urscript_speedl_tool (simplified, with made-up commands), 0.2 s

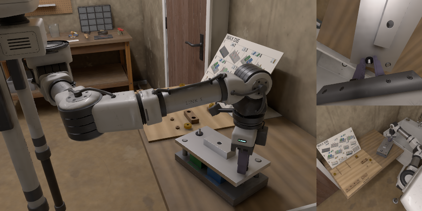R 193 427 524, 1 100 0, 45 0 89, 23. Base. Camera 519, -2 43 90, 100 5 0

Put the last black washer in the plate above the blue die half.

speedl(in_tool([0.000, 0.000, 0.002, 0.00, 0.02, 0.00]), a=5)
rq_move(254)
set_base([0.000, 0.000, 0.00])
